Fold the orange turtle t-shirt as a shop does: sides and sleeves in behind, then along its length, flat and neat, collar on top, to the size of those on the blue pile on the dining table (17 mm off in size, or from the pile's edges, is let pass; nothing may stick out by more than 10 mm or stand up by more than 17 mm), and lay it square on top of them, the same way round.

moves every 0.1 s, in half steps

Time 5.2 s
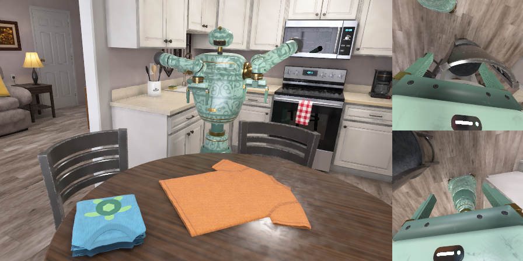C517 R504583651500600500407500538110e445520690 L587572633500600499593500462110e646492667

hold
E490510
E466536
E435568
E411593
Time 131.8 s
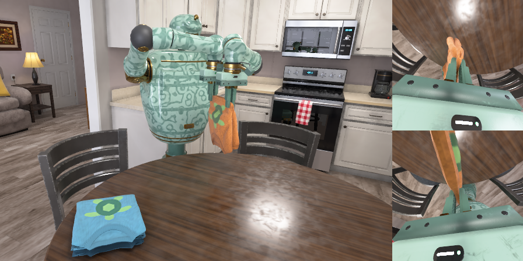C517 R520552533500600500409500458010e452493510 L536551502500600500409500459008e565516565

R500458503e498456509 L500458500e489460504
R499458502e498458509 L499458502e489462504
R500462500e498462506 L499464502e490466503
R500464500e499462504 L500464500e490466503
R500468500e500462503 L501466498e490466503
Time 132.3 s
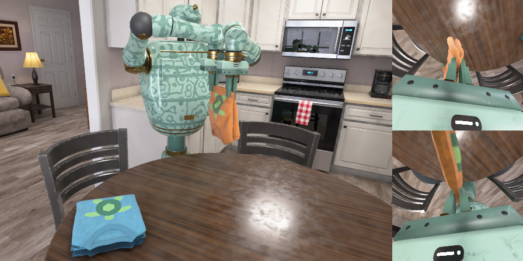C517 R520542533500600500409500458010e452482512 L536541502501600500409500459008e563506566

R499476502e500470503 L500474500500500500500e493474502
R499488502e500484503
R500496500502500501500
hold
hold
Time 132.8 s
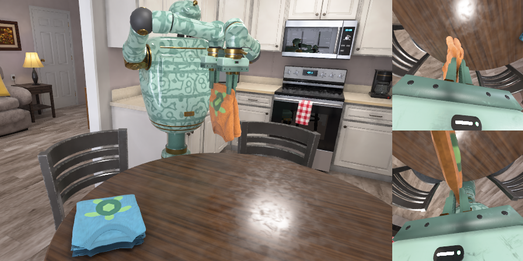C517 R520540533500600500409500458010e452479512 L536539501500600500409500459008e562503566

hold
hold
hold
hold
hold
hold
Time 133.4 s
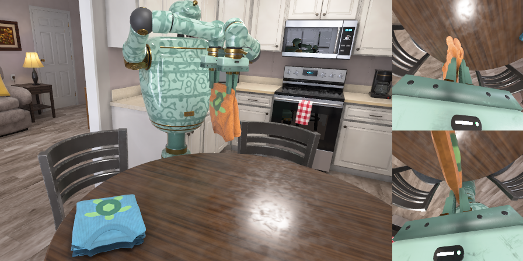C517 R520540533500600500409500458010e452478512 L536539502500600500409500459008e562503566

hold
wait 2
E496500
E481499
E456498
E424496
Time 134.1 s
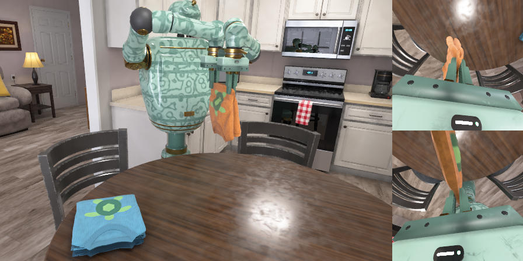C517 R520540533500600500409500458010e452478512 L536539502500600500409500459008e562503566

E393494
E366492
E348491
E339490
E340490
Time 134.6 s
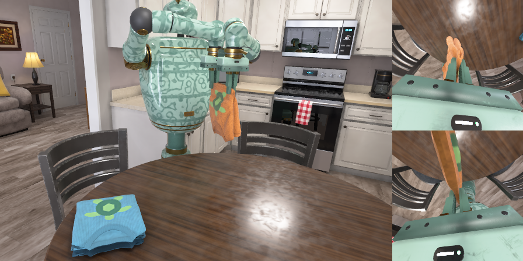C517 R520540533500600500409500458010e452478512 L536539502500600500409500459008e562503566

E350491
E370492
E398494
E431496
hold
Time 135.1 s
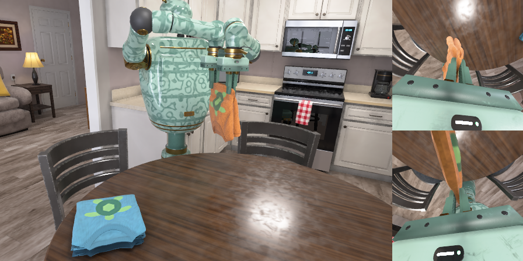C517 R520540533500600500409500458010e452478512 L536539502500600500409500459008e562503566

hold
hold
hold
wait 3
E508501
E530504
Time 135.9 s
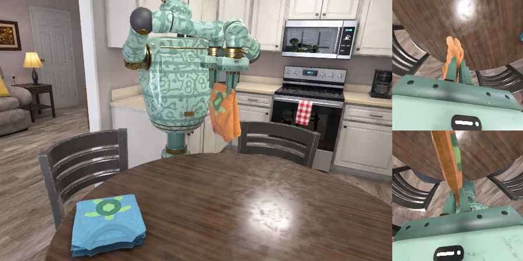C517 R520540533500600500409500458010e452478512 L536539502500600500409500459008e562503566

E563509
E597514
E624518
E638520
E637520
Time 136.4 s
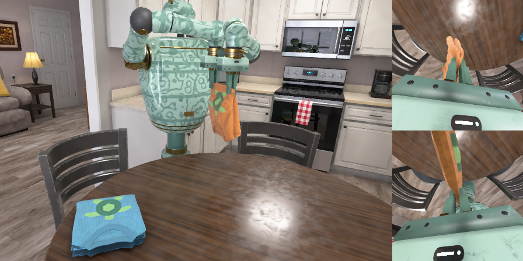C517 R520540533500600500409500458010e452478512 L536539502500600500409500459008e562503566

E621518
E592513
E555508
hold
hold
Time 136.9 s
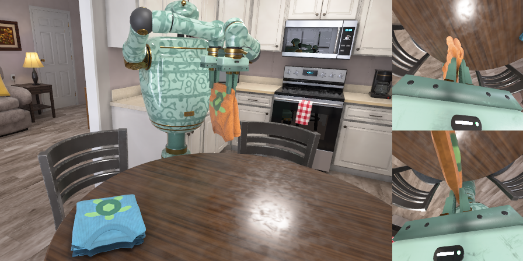C517 R520540533500600500409500458010e452478512 L536539502500600500409500459008e562503566

hold
hold
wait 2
B499500500
B495498501
B487495503
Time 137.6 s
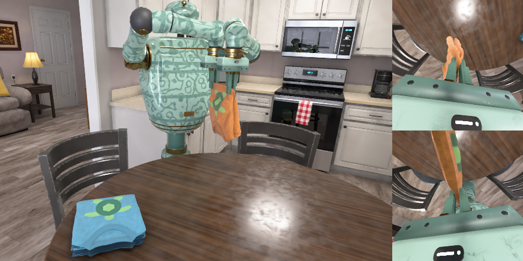C517 R520540533500600500409500458010e451478513 L536539502500600500409500459008e561503567

B477491505
L495496505500500500500 B468488507
B460485509
B454483510
B449480511
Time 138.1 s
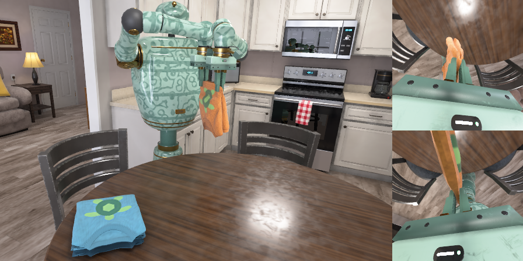C517 R507540546500600500410500456010e440478524 L524539515500600500410500456008e548503581

B445479512
B442478513
B441478513
L500498502 B442478513
B445479512
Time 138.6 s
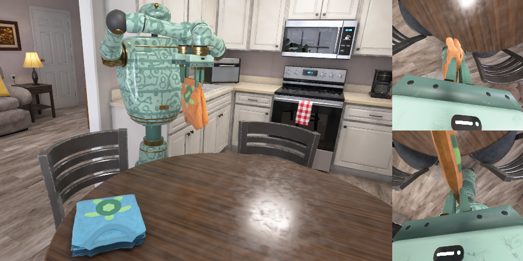C517 R485540568500600500412500452010e419478542 L503539538500600500412500452008e525503604

B449480511
R500500500 B455482510
B461485509
B469489507
B478492505
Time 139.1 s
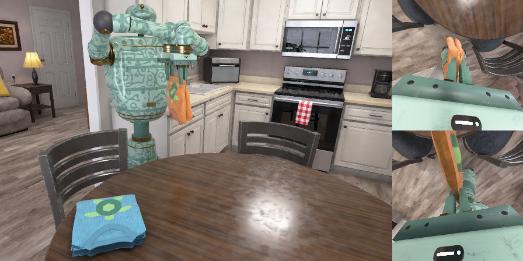C517 R468540584500600500414500449010e403478555 L487539554500600500414500449008e506503621

B487495503
hold
B499498501
B499495502
B497491505
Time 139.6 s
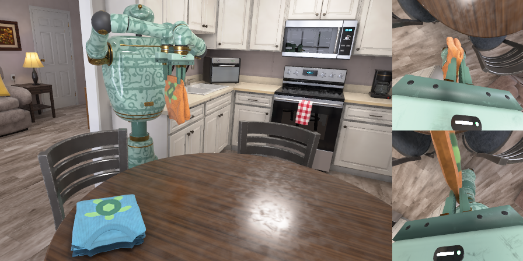C517 R466540585500600500415500448010e400478557 L485539556500600500414500448008e503503623

B495488506
B494485508
B493482509
B493479511
B492476513
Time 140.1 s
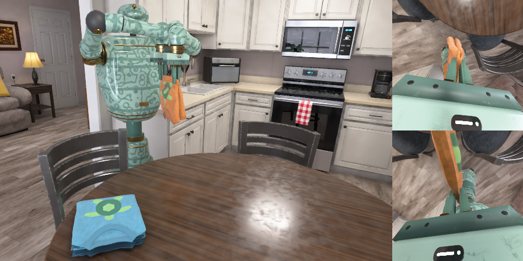C517 R459540585500600500416500445010e395478554 L479539556500600500416500446008e495503623

B490473515
B489471516
B488468517
B488465518
B487463519
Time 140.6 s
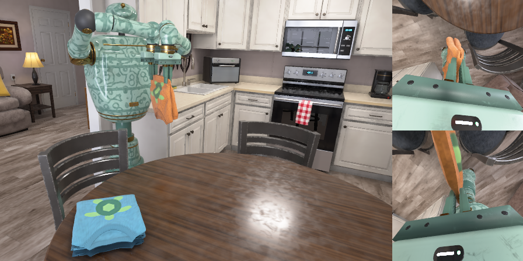C517 R448540583500600500420500441009e385478548 L470539555500600500419500441008e482503623

B486461520
B485459522
B485457523
B484455524
B484454524
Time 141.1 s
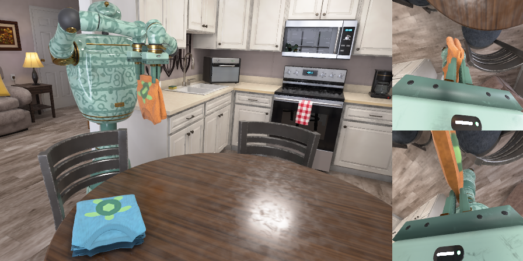C517 R432540578500600500425500434009e372478539 L456539553500600500424500435008e463503622

B483452525
B483451525
B483450526
B483450526
B482449527
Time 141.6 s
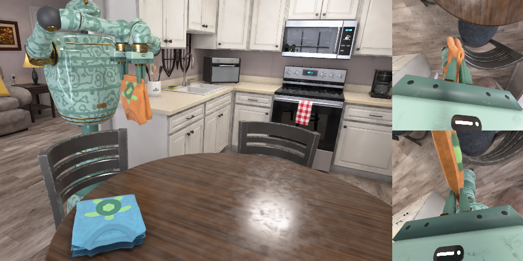C517 R414540572500600500431500428009e358478527 L440539548500600500431500428008e441503618

B482449527
B482449527
B482448527
B482448527
B482449527
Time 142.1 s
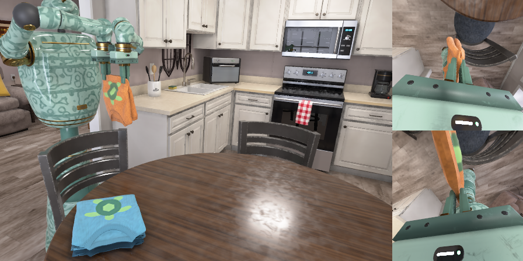C517 R396540563500600500439500421009e345478513 L424539542500600500438500421008e418503612

B483451526
R500500503500500500504 B483451525
B483453525
B483453525
R497498500 B484455524
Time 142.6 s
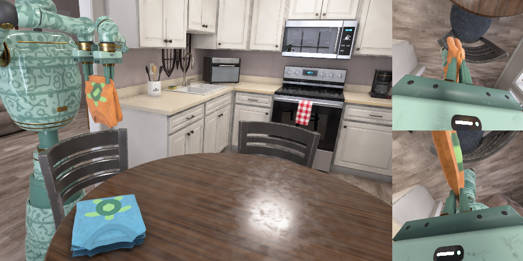C517 R380540553500600500446500416009e334478499 L410539535500600500446500416008e397503604

B485457522
B486459521
B486460521
B487463520
B488465518
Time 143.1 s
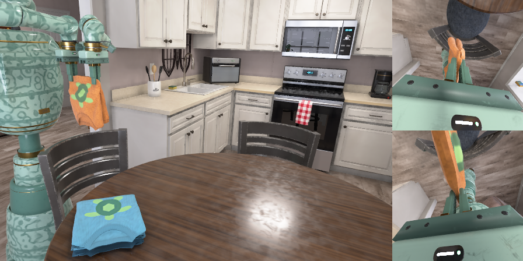C517 R367540544500600500453500412009e325478486 L398539528500600500452500412008e380503596

B488468517
B489470516
B490473514
B491476513
B492479511
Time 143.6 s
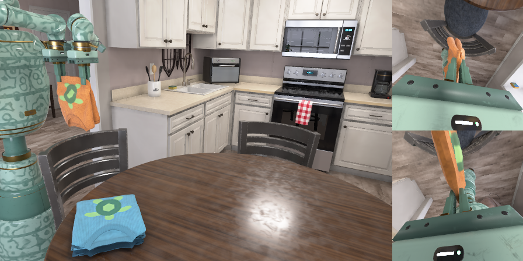C517 R358540536500600500458500409009e320478477 L390539523500600500457500410008e369503589

B494482510
B495485508
B495488506
B496491504
B498494503
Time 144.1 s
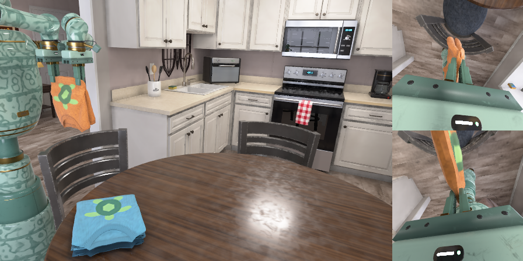C517 R354540533500600500460500408009e317478472 L387539520500600500460500408008e363503586

hold
B500497502
B501493504
B502488507
B504482509
